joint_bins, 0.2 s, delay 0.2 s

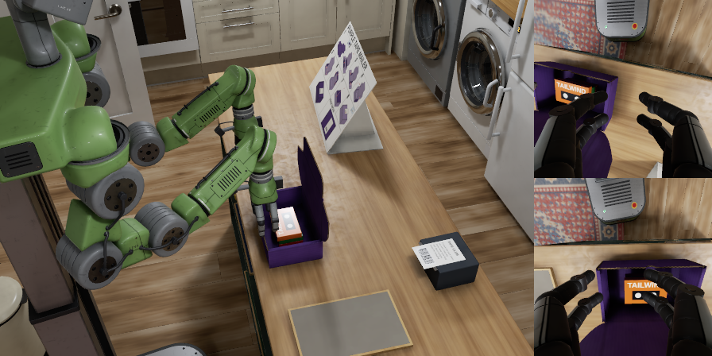R joints -24 -27 90 46 54 -139 -5, 440 -18 1009, 0 0 -100, 15 99 0, 68, tips 18 -47 147, 18 37 146, -18 37 146, -18 -38 146. L joints 5 -18 76 59 83 -160 -18, 479 204 1023, 0 -21 -98, -1 98 -21, 43, tips 18 29 147, 18 -29 147, -18 -29 147, -18 29 147. Torso joints 800. Base. Camera 125 -1077 2112, 22 72 -66, 94 -34 -5

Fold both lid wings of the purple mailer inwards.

128 128 128 128 128 128 128 161 128 128 128 128 128 128 128 128 128 128 128 128 128 128 128 128 128 128 128 87 128 128 128 128 128 128 128 128 128 128 128 128 128 128 126 118
